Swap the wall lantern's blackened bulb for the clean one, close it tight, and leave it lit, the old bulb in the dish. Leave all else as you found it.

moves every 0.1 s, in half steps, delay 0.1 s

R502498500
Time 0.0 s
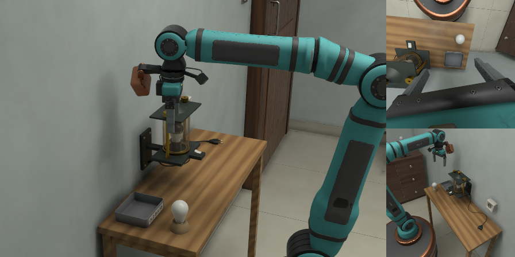C525 R490652593500600500493500400110

E510505
E536516
E570531
E599545
E612551
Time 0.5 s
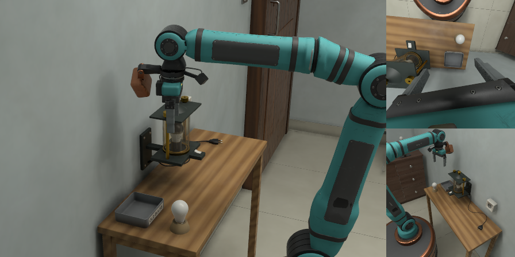C525 R490652593500600500493500400110

E604547
E576534
hold
hold
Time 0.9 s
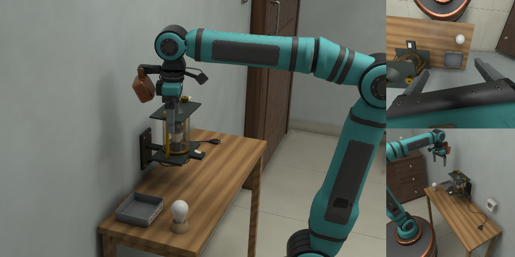C525 R490652593500600500493500400110

hold
hold
hold
hold
R502498502500508500460
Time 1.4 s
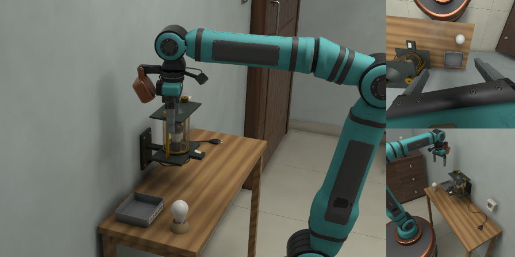C525 R490652593500600500493500400110

R499498516500546500460
R497496534500592500460
R494496549500626500464
R493496554500640500500
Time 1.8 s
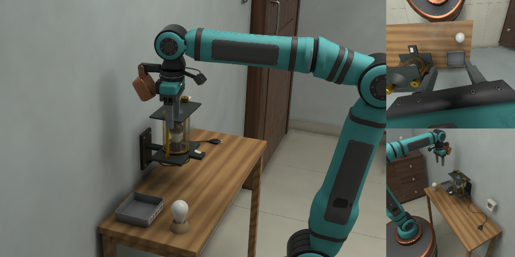C525 R490652596500600500473500404059

R494498555500644500500
R491498553500646500500
R492498553502646501500
R492498554503646499500
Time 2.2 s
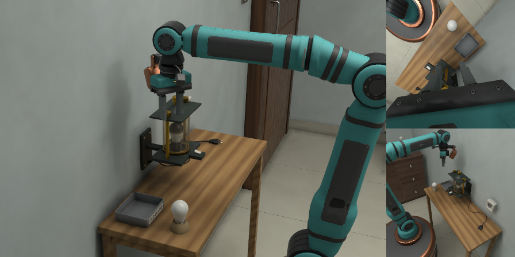C525 R488652605500600499411500454042

R494496554502644499500
R493496554500644498500
R492498554500644500500
R493498554500646500500
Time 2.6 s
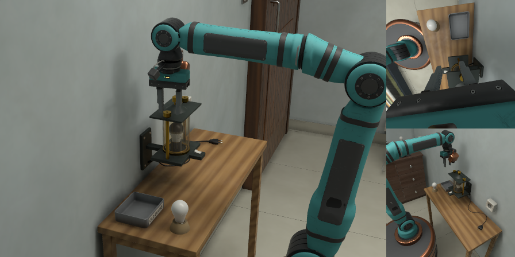C525 R487652614500600500406500535042

R494496554500646500500
R494496554500644500500
R492496552500640500500
R495498547501630498500
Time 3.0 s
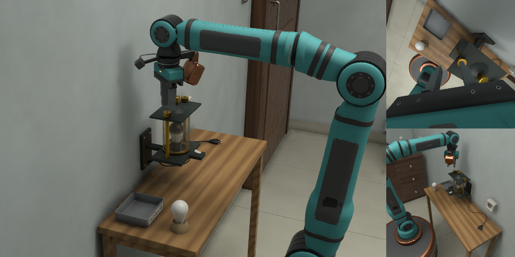C525 R485651623499600499464500593042

R497498532500592498500
R500498516
R501498504500516500500
hold
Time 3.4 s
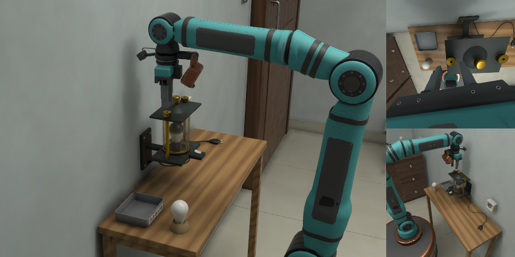C525 R484652629500600500522500597042

R502498500
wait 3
R504496499
hold
hold
R503520497500500500494
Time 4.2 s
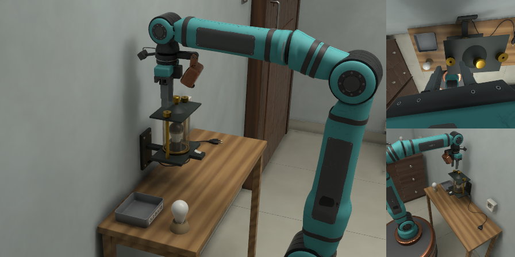C525 R485651629500600500524500597042

R503542497
R501554498
R502550500
R502532500
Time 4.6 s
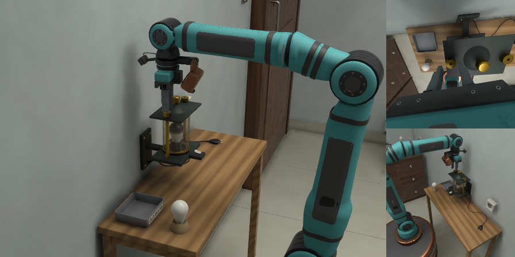C525 R485657629500600500524500597036

hold
hold
hold
R502498500500490502464
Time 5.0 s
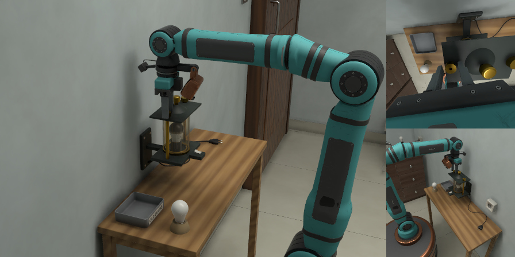C525 R485661629500600500524500597036

R502498500500474502500
R501498498500436500500
R502498498502400500500
R502498498502372500500
